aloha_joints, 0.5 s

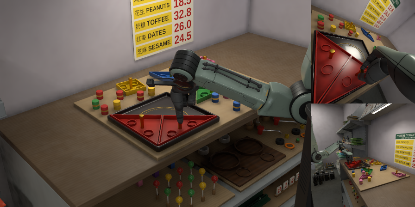R joints -82 4 109 -40 -106 73, 267 397 70, 2 0 -100, 100 -9 2, 3, tips 20 40 149, 21 71 150, 8 53 78, -13 51 69. Torso joints 745. Base. Camera -898 451 726, 89 2 -46, 0 -100 -4
[-1.424, 0.068, 1.911, -0.702, -1.853, 1.272, 0.03, 0.020, 0.040, 0.149, 0.021, 0.071, 0.150, 0.008, 0.053, 0.078, -0.013, 0.051, 0.069, 0.745, 0.000, 0.000, 0.000]

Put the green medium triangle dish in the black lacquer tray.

[-1.423, 0.067, 1.910, -0.700, -1.853, 1.273, 0.10, 0.019, 0.034, 0.149, 0.021, 0.077, 0.150, 0.008, 0.053, 0.080, -0.013, 0.050, 0.072, 0.745, 0.000, 0.000, 0.000]
